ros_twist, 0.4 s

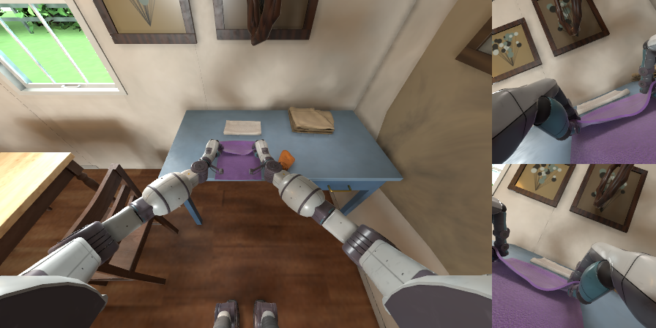R 811 -55 842, 67 24 -70, 72 0 69, 0, tips 21 46 153, 30 64 155, 6 63 155. L 811 151 845, 68 -23 -70, -72 0 -70, 0, tips 18 -44 154, 29 -61 154, 6 -61 154. Base. Head 0 50. Camera 104 0 1544, 64 0 -77, 0 -100 0

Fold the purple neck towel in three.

right_twist: {linear: {x: -0.012, y: -0.001, z: -0.008}, angular: {x: 0.00, y: -0.02, z: 0.01}}
right_gripper: {position: 0.000}
right_thumb: {thumb_x: 0.000, thumb_y: 0.000, thumb_z: 0.000}
right_index: {index_x: 0.000, index_y: 0.000, index_z: 0.000}
right_middle: {middle_x: 0.000, middle_y: 0.000, middle_z: 0.000}
left_twist: {linear: {x: -0.010, y: 0.000, z: -0.010}, angular: {x: 0.00, y: -0.03, z: 0.00}}
left_gripper: {position: 0.000}
left_thumb: {thumb_x: 0.000, thumb_y: 0.000, thumb_z: 0.000}
left_index: {index_x: 0.000, index_y: 0.000, index_z: 0.000}
left_middle: {middle_x: 0.000, middle_y: 0.000, middle_z: 0.000}
cmd_vel: {linear: {x: 0.000, y: 0.000}, angular: {z: 0.000}}
head: {pan: 0.00, tilt: 0.00}
